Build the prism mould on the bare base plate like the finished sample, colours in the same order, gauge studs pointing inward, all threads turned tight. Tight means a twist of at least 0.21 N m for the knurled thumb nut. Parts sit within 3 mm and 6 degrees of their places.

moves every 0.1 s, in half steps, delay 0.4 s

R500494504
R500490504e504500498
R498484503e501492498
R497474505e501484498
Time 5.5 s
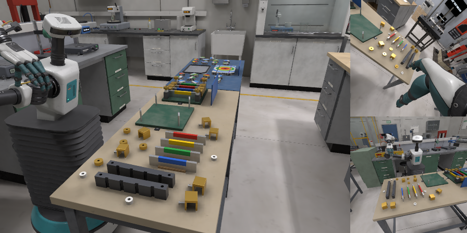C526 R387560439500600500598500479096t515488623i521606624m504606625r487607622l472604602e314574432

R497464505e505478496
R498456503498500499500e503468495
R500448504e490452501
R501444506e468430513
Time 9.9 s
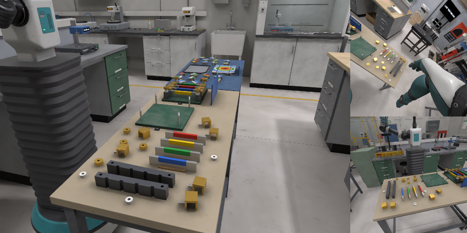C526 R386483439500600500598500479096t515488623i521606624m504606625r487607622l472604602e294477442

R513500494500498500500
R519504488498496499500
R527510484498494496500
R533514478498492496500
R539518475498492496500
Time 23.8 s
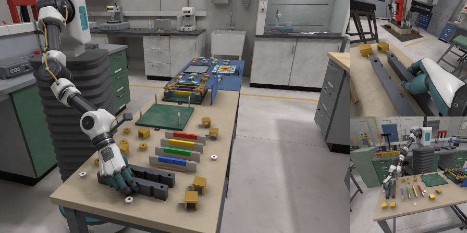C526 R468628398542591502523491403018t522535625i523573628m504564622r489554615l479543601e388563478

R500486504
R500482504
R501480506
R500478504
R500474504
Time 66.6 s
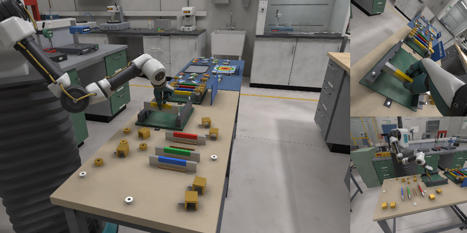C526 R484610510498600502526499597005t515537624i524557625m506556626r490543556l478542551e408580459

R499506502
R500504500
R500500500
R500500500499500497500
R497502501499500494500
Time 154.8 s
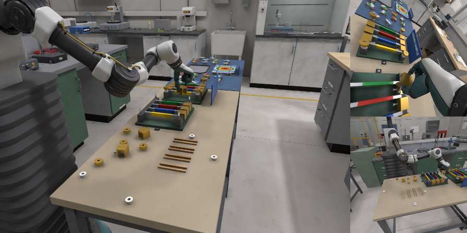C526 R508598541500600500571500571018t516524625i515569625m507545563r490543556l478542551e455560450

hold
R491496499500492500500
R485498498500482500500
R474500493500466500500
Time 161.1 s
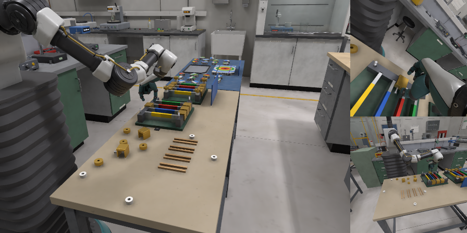C526 R467610535502600500404502528027t515517624i515576625m506543573r490540562l479539557e451563462

R498494499r500500502
hold
hold
B499500499
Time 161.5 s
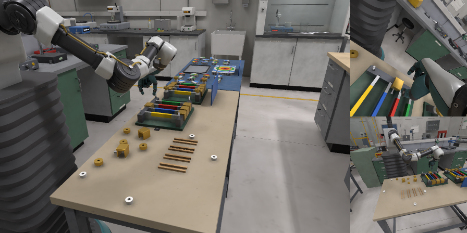C526 R466602535502600500404501528028t515517624i515576625m506543574r490540564l478539560e454560461

B492502490
B480504474
B466508456
B455511443
B448513434
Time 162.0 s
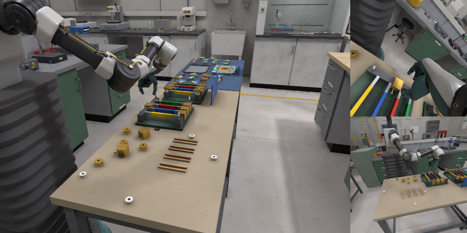C526 R467602535501600500404501529028t515517624i515576625m506543574r490540566l479539560e455559461

B447513434
B452512439
B462510450
B475506466
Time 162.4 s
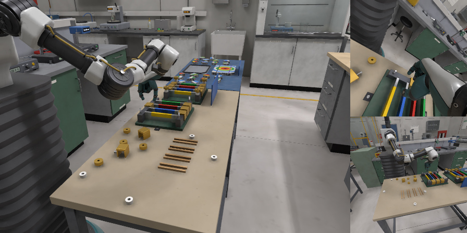C526 R469602510501600499408501539028t515517624i515576625m506543574r490540566l479539560e449559436

hold
hold
hold
hold
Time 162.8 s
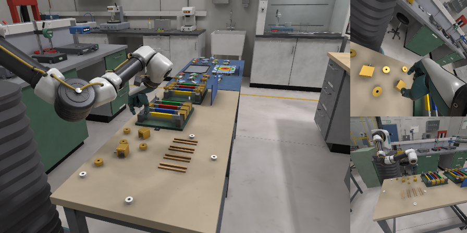C526 R464601467502600500416501555028t515517624i515576625m506543574r490540566l479539560e433559402

hold
hold
hold
hold
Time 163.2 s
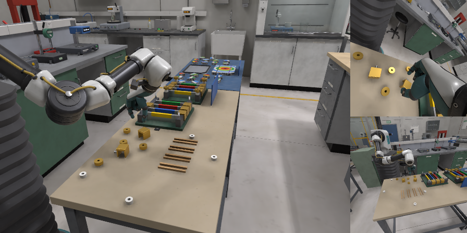C526 R465602465501600500418501557028t515517624i515576625m506543574r490540566l479539560e431560399

hold
hold
hold
R499504509500502500500t500498500i500502500
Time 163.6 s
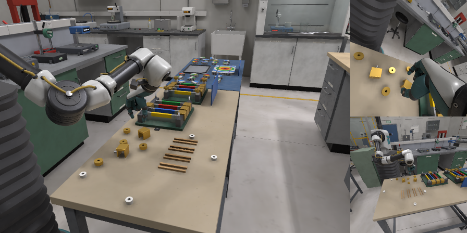C526 R465602463501600500418501557028t515517624i515576625m506543574r490540566l479539560e431559397

R501516522500504500500
R504534540500508500500
R506546551500510500500
R507552554499510502500
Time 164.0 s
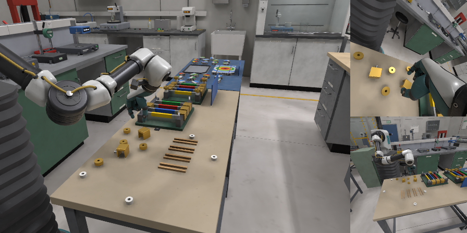C526 R465602464501600500418501557028t515517624i515576625m506543574r490540566l479539560e431559397

R505550545500508500500
R501538529
R499522513501504498500
hold
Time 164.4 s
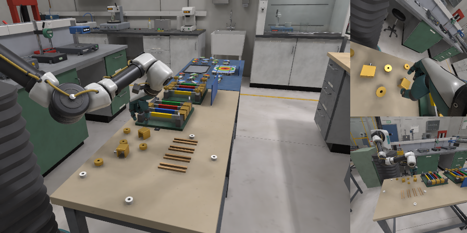C526 R466609471501600500420501561030t515516624i515578625m506543574r490540566l479539560e428564407

hold
hold
hold
R498504499
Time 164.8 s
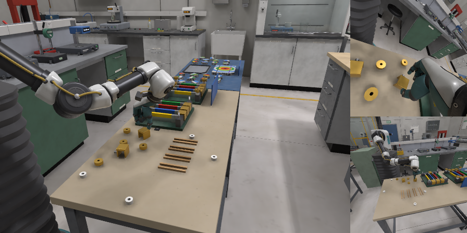C526 R467617478500600499423500564030t515515624i515578625m506543574r490540566l479539560e425566417

R498512499
R496522500
R496524500500498500500
R497520498
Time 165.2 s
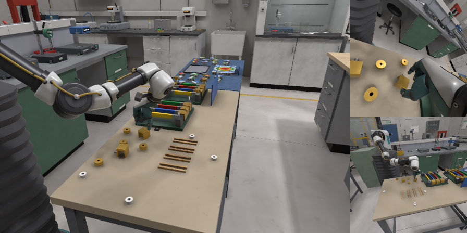C526 R467617477500600500423500564030t515515624i515578625m506543574r490540566l479539560e425566417

R498512499
R497504501
hold
hold
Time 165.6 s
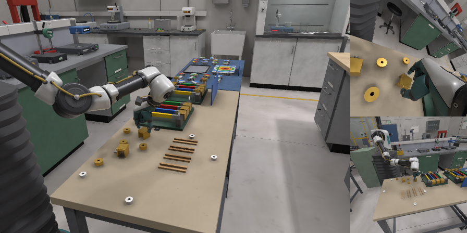C526 R467622477500600500423500564030t515515624i515578625m506543574r490540566l479539560e424566419

R497496498
hold
Rt500505500i499495500
hold
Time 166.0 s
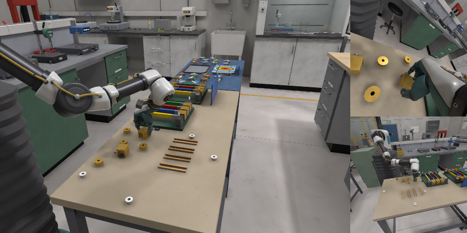C526 R467624478500600500423500564030t515515624i515578625m506543574r490540566l479539560e424566420

Rt500505500i500495500
Rt500504500i500494500
Rt500504500i500494500
Rt500504500i500494500
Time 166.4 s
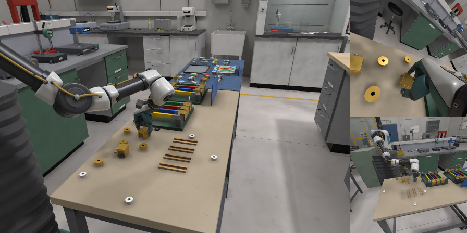C526 R467624477500600500423500564027t515518624i515576625m506543574r490540566l479539560e424566420

Rt500504500i500499500
Ri501494499
Rt501509498i502489497m500500497r500500497l501501498
Rt501514497i502484496
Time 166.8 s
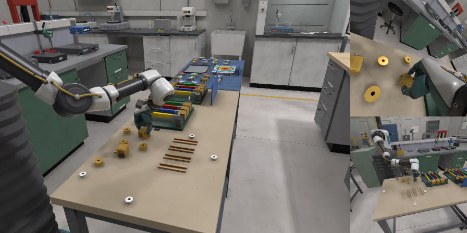C526 R467624477500600500423500564019t515522624i515570626m506543574r490540566l479539560e424566420

Rm500500497r500500497l501500497
R498496499500502500500t501515496i501485496m500500497r500500497l501500497
Rm500500497r500500497
Ri502485496m500500497r500500497l500500498
R496490500m500500497r500500497l500500498
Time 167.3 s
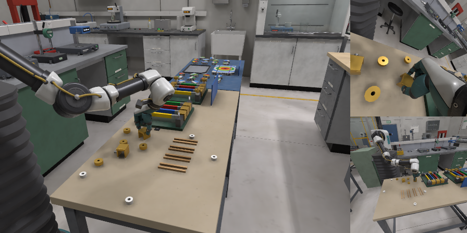C526 R467624477500600500423500564018t515523624i516569625m506543572r490540564l479539558e424566420

R496482500
R496472502500506500500m500500497r500501498l500501498
R497462508500514500500
R495456516500526500500
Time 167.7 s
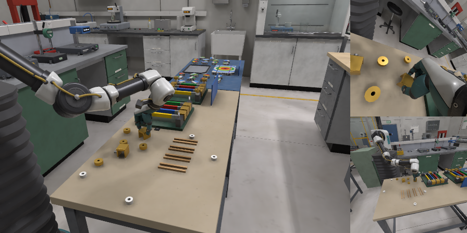C526 R467624477500600500423500564017t515524624i515568625m506543568r490540560l479539555e424566419

R494454522501540498500m500501498r499501498l500501499
R495456527501550498500
R494460532500556500500
R493462534502560501500m500501500r500502499l500501499
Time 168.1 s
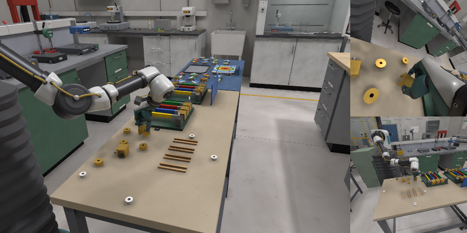C526 R467620478500600499426500568017t515524624i515568625m506543564r490541558l479540553e424566417

R493464534502560501500
R493464534500560500500
R492462535500562500500
R491464537500564500500
